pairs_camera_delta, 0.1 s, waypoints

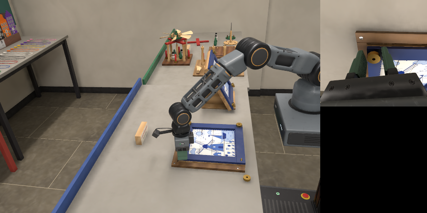R 89 190 1122, 8 86 50, 0 -50 86, 35. Base. Camera 775, -9 -86 -50

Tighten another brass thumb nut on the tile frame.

position x=+0 y=+0 z=+0 rotation rx=+0.0 ry=+0.2 rz=+0.1 grip=-11 | base forward=+0 left=+0 turn_left=+0.0
